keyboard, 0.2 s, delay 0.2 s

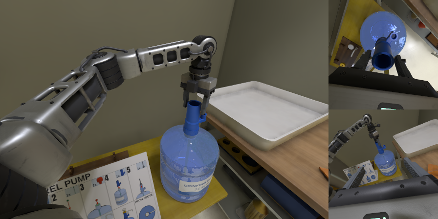R 338 114 20, -35 33 87, 93 11 34, 110. L 115 259 427, 0 100 0, 73 0 -68, 66. Base. Head 34 32. Camera 1267, 0 53 85, 100 0 0

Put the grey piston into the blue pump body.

L> a23 f5 s12 x3
